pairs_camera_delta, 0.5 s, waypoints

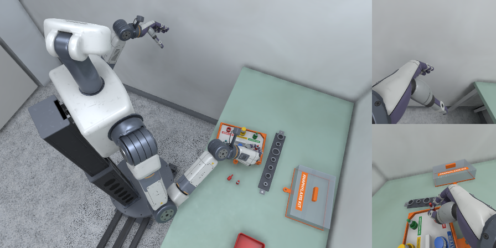R 316 106 1145, 51 -23 83, 76 57 -32, 0, tips 15 37 124, 16 59 125, 7 45 63, -10 43 56, -22 42 51. L -111 -437 1284, 75 41 52, -17 88 -45, 96, tips 15 12 123, 21 -106 124, 4 -106 125, -13 -107 122, -28 -104 102. Base. Camera 1171, -2 -46 -89

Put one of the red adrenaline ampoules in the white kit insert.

R: position x=-4 y=+5 z=+13 rotation rx=+0.0 ry=-0.2 rz=-0.4 thumb thumb_x=+2 thumb_y=+15 thumb_z=-5 index index_x=+2 index_y=-13 index_z=-5 middle middle_x=+0 middle_y=+0 middle_z=+0 ring ring_x=+0 ring_y=+0 ring_z=+0 little little_x=+1 little_y=-1 little_z=+1 | L: position x=+0 y=+0 z=-1 rotation rx=+0.0 ry=+0.0 rz=+0.0 thumb thumb_x=+0 thumb_y=-1 thumb_z=+0 index index_x=+0 index_y=+0 index_z=+0 middle middle_x=+0 middle_y=+0 middle_z=+0 ring ring_x=+0 ring_y=+0 ring_z=+0 little little_x=+0 little_y=+0 little_z=+1 | base forward=+0 left=+0 turn_left=+0.0
